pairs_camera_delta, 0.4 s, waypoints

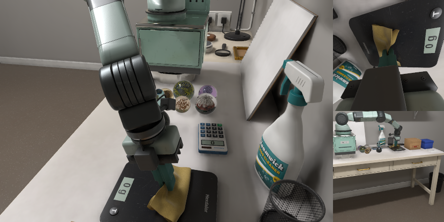R 2 143 463, 27 84 48, -93 9 36, 3. Camera 425, -2 -84 -54

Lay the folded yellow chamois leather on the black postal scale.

position x=-11 y=+8 z=+5 rotation rx=-3.5 ry=+5.2 rz=-11.4 grip=+3
